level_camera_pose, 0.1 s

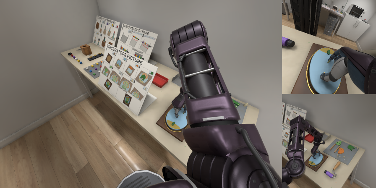R 219 503 313, 23 95 -22, -85 9 -52, 28, tips 13 11 104, 12 67 105, 5 37 55, -8 35 49, -18 35 44. Base. Camera 552, 0 74 68, 100 0 0
R555626328523595478415509448028t500500500i500500500m500500500r500500500l500500500 B500500500

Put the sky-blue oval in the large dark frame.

R555627328523595478415509448014t500507499i501492499
